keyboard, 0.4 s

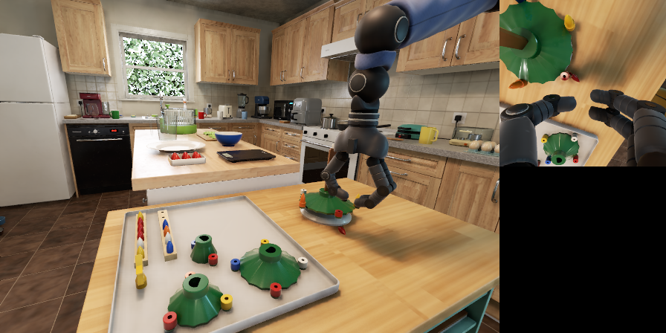R 249 216 507, 2 100 -1, 70 -2 -72, 20, tips 0 -22 159, 15 21 160, -15 21 160. Base. Camera 318, 1 26 97, 100 -3 0

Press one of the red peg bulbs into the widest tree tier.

> a1 f14 w11 k1 q15 l1
